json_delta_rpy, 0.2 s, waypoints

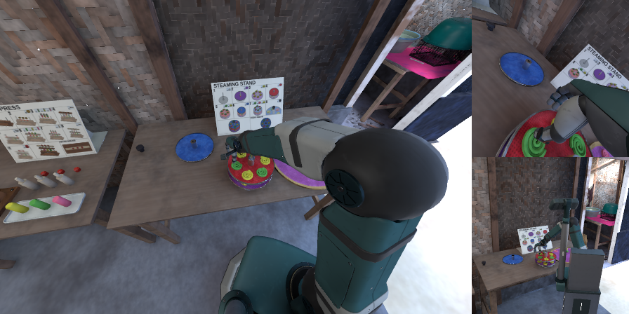R 408 406 132, -3 7 -100, 74 67 2, 53, tips 15 12 124, 21 81 125, 4 80 125. Base. Head 24 53. Camera 8 203 709, 55 25 -80, 41 -91 0

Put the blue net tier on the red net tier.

{"arm": {"position": {"x": 18.8, "y": 48.3, "z": 0.2}, "rotation": {"roll": 5.6, "pitch": 2.9, "yaw": -5.5}, "grip": 0.56, "thumb": {"thumb_x": 0.1, "thumb_y": -0.5, "thumb_z": 0.0}, "index": {"index_x": -0.1, "index_y": -0.6, "index_z": -0.1}, "middle": {"middle_x": 0.0, "middle_y": 0.2, "middle_z": 0.0}}}
